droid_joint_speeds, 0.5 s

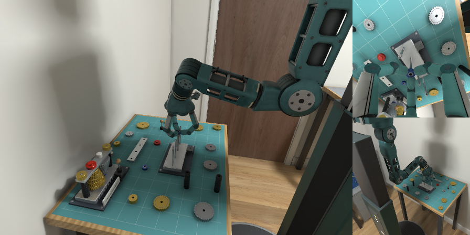R joints 2 -5 108 -34 -81 -123, 384 -72 91, 0 0 -100, -49 87 0, 15, tips 0 -17 135, 13 8 135, -13 8 135. Torso joints 805. Base. Camera 287 497 461, 16 -87 -47, -98 -20 3

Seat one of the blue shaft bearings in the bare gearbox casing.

[0.00, 0.00, 0.01, 0.00, 0.00, 0.00, 0.86, 0.000, -0.011, 0.002, 0.011, 0.006, 0.004, -0.011, 0.006, 0.004, 0.000, 0.000, 0.000, 0.000]
